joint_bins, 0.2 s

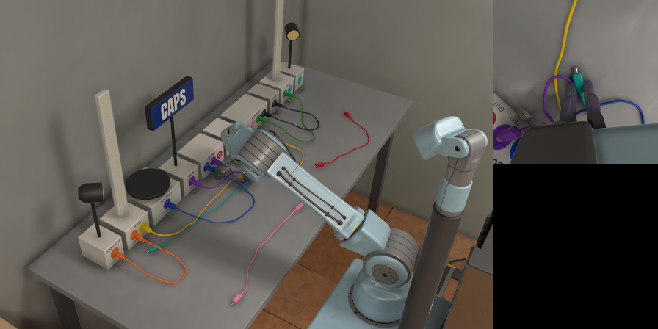R joints -10 58 -45 86 17 57 49, 616 -206 18, -5 -23 -97, -97 25 -1, 11. Torso joints 465. Base. Camera -172 1022 1286, 42 -65 -64, -84 -55 1

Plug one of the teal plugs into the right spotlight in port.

128 126 128 128 127 128 126 0 128 128 128 128
